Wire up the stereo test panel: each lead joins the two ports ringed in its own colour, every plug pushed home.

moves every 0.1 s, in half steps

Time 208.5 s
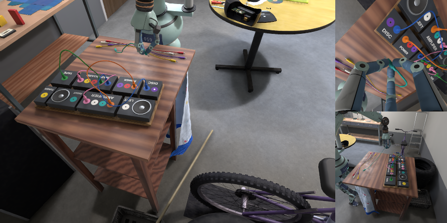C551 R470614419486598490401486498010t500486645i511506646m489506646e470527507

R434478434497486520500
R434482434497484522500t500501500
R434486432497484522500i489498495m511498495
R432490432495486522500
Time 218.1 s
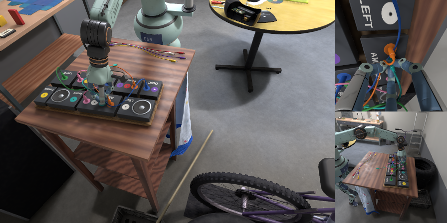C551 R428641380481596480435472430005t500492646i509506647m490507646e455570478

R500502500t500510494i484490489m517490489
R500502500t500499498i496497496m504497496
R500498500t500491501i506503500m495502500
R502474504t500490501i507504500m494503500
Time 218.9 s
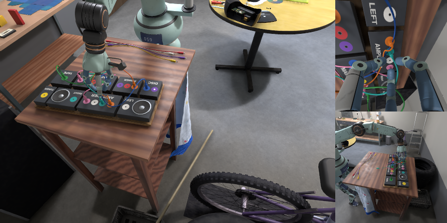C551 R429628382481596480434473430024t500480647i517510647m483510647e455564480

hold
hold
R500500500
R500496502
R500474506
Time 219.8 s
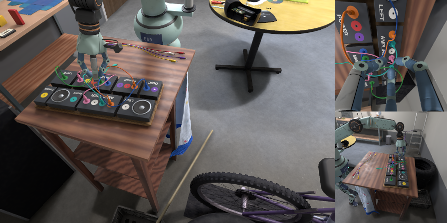C551 R429613388483597483436476427021t500482647i517510647m484509647e455555485

R489440577521490485500
R488462591523488483500
R488482599523488483500
R490502602523488485500
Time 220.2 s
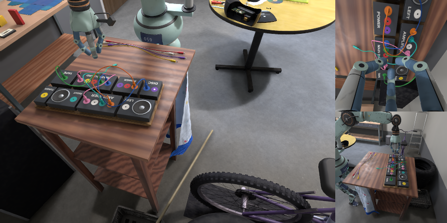C551 R427604408496600497440495420021t500482647i516510647m484509647e452543494

R490520600523490485500
R488538595521490485500
R489552589521490485500
R491566580521490487500
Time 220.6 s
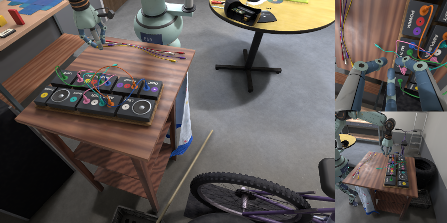C551 R425611429506599512448513416021t500482647i516510647m484509647e449534503

R492578570519490487500
R495584554515492491500
R495590544510496493500
R496582528506498496500
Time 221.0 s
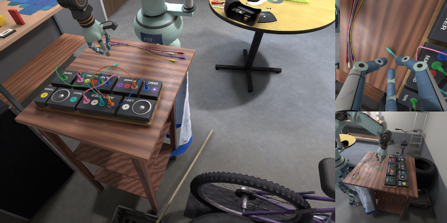C551 R424629442512596523454526415021t500482647i516510647m484509647e446536502

R497574518
R499560510
R500544504
R500526502
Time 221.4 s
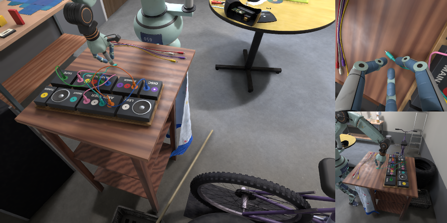C551 R423643445513596525454528415021t500482647i516510647m484509647e445539499

hold
hold
hold
hold
hold
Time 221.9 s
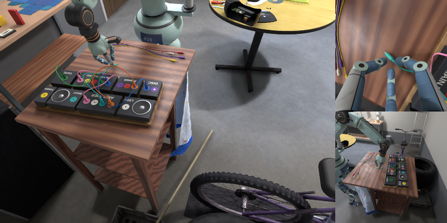C551 R423644445513596524454528415021t500482647i516510647m484509647e445540499

R504508502500504500500
R506518506500508500500
R504522506500508498500
R502522502500506498500
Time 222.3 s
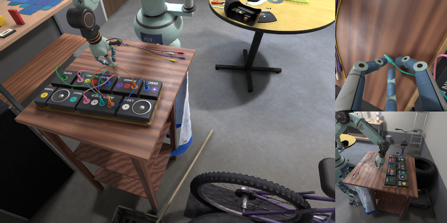C551 R424647446514596524451528417021t500482647i516510647m484509647e444540499

R500522500500504500500
R500520500
R502512502
R502506504
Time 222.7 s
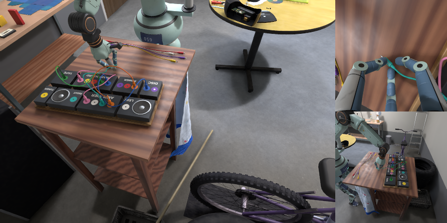C551 R424651446515596524449528418021t500482647i516510647m484509647e444542497

R504506506
R504504504
Rt500499500
hold
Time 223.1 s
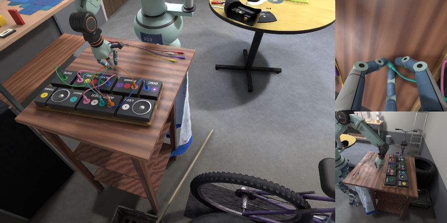C551 R425651447515596524449528418020t500483646i516510647m484509647e444541498

R500504502t500498500i500499500
hold
Rt500498501
hold
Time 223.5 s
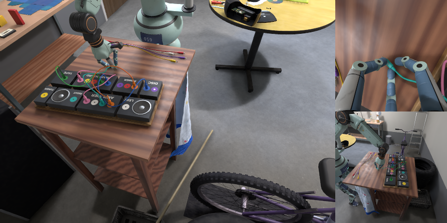C551 R425651447515596524449528418020t500481646i516509647m484509646e444541498

Rt500498501i496498500m504497500
R504502504
R504502506t500499500i495498500m504497500
R504502506i495498500m499501500
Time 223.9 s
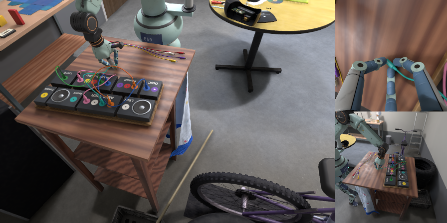C551 R425651448515596524449528418016t500480647i512507647m488507647e444541498

R504504506t500501500i499500500m501500500
R504502504t500505498i496498497m506497497
R502500504t500507498i494496496m510495496
R502492502m509495496
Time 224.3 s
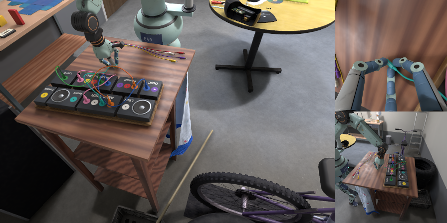C551 R426651448515596524449528418012t500483646i511506646m489506646e444540499

R500482502t500504498i493496496
R500468500t500502499i492497496m507497496
R500460500
R500472500i492499497
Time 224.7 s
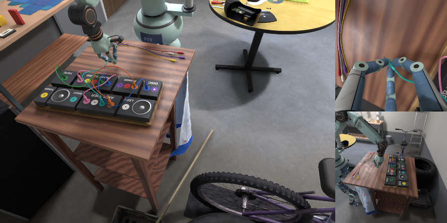C551 R426645449515596524449528418010t500485645i511505646m489505646e445537501

R500490500m507499497
hold
Rm508499497
Ri492499496
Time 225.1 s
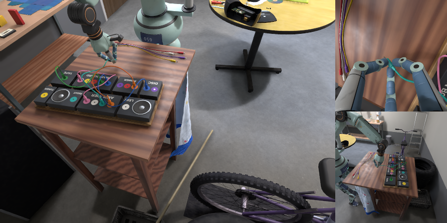C551 R426643449515596524449528418010t500485645i511505646m489505646e445537502

R500496500t500502499i490498495m510498495
R498472498t500507497i484494491m516494491
R498446496t500510495i481493488m519492488
R496424492m519493488
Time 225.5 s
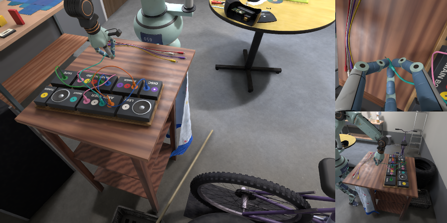C551 R426637448515596524449528418008t500487644i510505645m490505645e446534503

R493412486498498500500t500507497
R489404479494494500500i481494489m520493488
R489404475490490499500
R486404469484484501500m520494488
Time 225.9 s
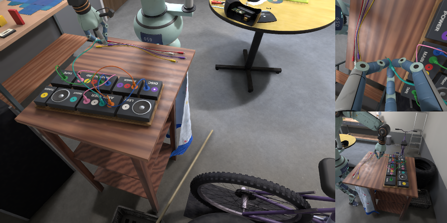C551 R423614443513597518454522414007t500487644i510505645m490505645e448530508

R484408465480480501500
R480412459480478501500
R477416454478478501500t500506497i480495489
R475422448476478501500
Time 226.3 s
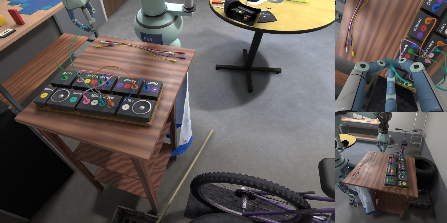C551 R419594433511599504470507405007t500488644i510505645m490505645e448528510

R473426444474476500500i480495488m521494488
R470432438474472500500
R466440432472472500500m520495488
R466460430468470500500
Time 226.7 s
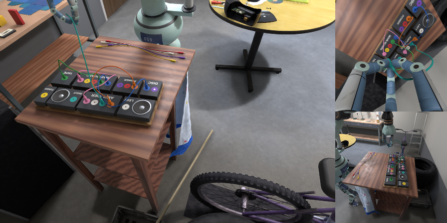C551 R413581421511599488487490401007t500488644i510505645m490505645e443534505

R464478430466468500500t500505498m521494488
R464502434466468500500
R468528436466468500500
R468550436466468500500i479495488
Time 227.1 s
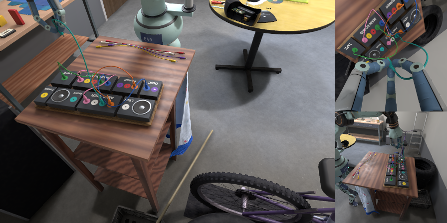C551 R405581405516593467512465407007t500488644i510505645m490505645e436542500

R468566438468472500500t500504498m521495487
R467582444472476500500
R473588452480482501500
R480594465486488501500m521495488
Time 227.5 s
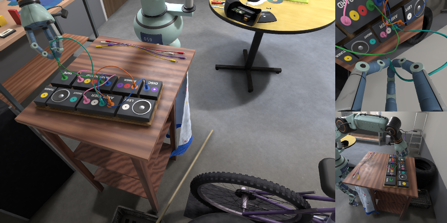C551 R398600392524585453529448420007t500488644i509505645m490505645e430552496

R486598473492494500500
R489600481496498500500i479496488
R493598488t500510495i483490489m518490489
R498586494
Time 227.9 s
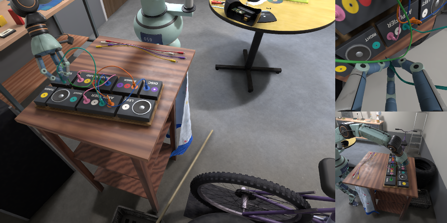C551 R396621388525584451531445422007t500488644i510504645m490505645e427560492

R500572496
R500562498
R498550500i482492489
R498528500
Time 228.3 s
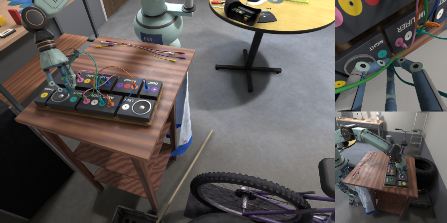C551 R396633388525584451531445422007t500488644i510504645m490504645e426564491

hold
hold
hold
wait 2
R502508500502502506500
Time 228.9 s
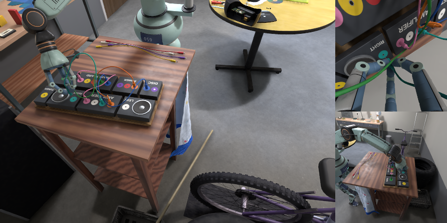C551 R396634388525584451531445422007t500488644i510504645m490504645e426564490

R502516498503504510500
R502516498504504508500
R502512498
R500510500
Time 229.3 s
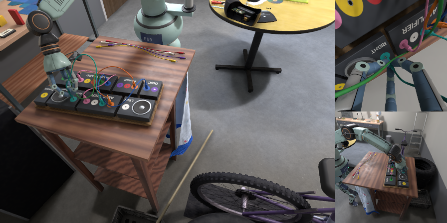C551 R396637387519586452532448420007t500488644i510504645m490504645e428563490

R500510500
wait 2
R500504500
hold
Rt500512493i478490486m521489485
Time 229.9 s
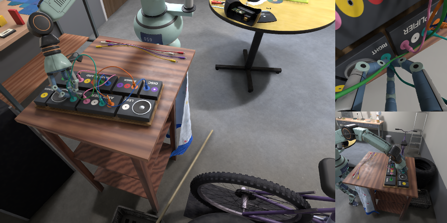C551 R396637387519586452532448420007t500488644i510504645m490504645e428563490

R500508500t500519488i471485477m529485477
R500512500i470485477m530484476
R500514500t500519488i470485476
R500516500
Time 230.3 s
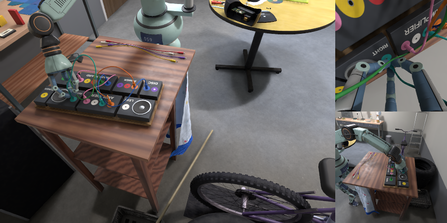C551 R396638388519586452532448420005t500489643i510504645m490504645e428564490

R500516500
R500518500502498500500
R500522500
R502524498
